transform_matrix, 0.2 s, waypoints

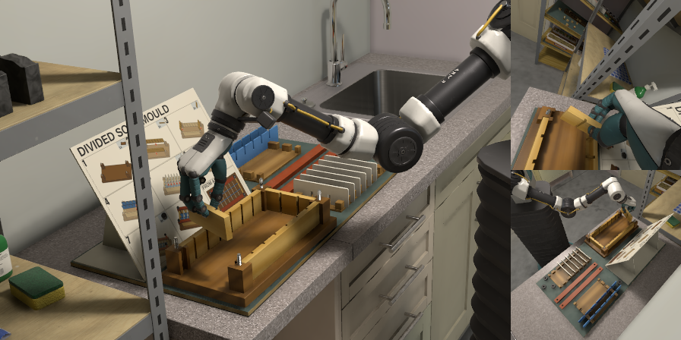R 651 -226 168, 0 2 -100, 96 28 1, 8, tips 14 34 124, 24 57 126, 6 58 125, -10 43 56, -22 42 51. Base. Camera 1006 1095 815, -30 -87 -39, -94 35 -6
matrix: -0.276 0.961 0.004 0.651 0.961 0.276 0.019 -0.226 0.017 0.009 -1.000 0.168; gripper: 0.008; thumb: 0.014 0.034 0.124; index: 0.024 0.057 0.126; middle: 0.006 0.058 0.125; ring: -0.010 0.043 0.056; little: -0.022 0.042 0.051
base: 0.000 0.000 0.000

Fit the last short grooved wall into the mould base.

matrix: -0.438 0.899 0.000 0.661 0.899 0.438 0.021 -0.206 0.019 0.009 -1.000 0.164; gripper: 0.000; thumb: 0.016 0.051 0.118; index: 0.022 0.048 0.122; middle: 0.005 0.051 0.122; ring: -0.010 0.042 0.056; little: -0.021 0.041 0.051
base: 0.000 -0.001 0.001
